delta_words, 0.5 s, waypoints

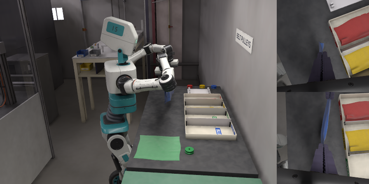R 176 640 1752, 14 93 33, 93 0 -37, 2. L 239 640 1911, 16 98 12, 92 -11 -37, 2. Base. Camera 844, -2 36 93, 100 5 0

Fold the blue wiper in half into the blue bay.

R near 2 tipaway 0 open 3 L near 2 cw 1 open 2 B497500399
